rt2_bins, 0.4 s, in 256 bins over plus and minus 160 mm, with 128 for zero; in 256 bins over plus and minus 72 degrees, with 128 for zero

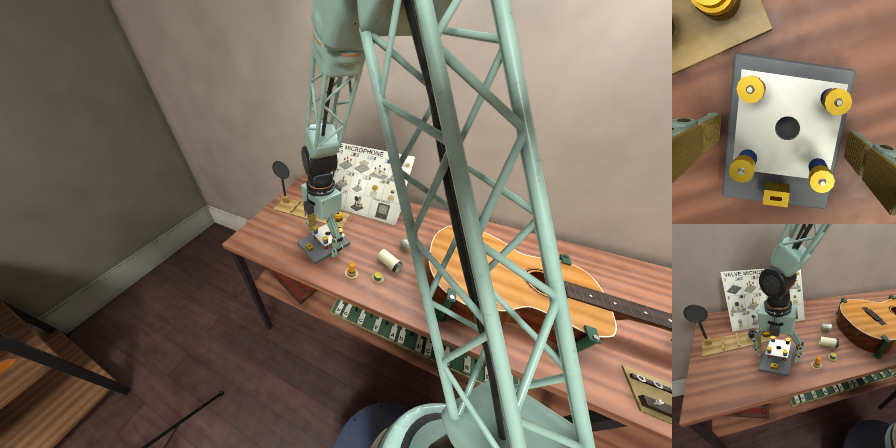R 669 202 22, 0 0 -100, -84 -54 0, 146. Base. Head -5 42. Camera 63 203 653, 74 -6 -67, -8 -100 0

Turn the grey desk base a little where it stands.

0 128 128 128 128 128 128 77 128 128 128 128 128
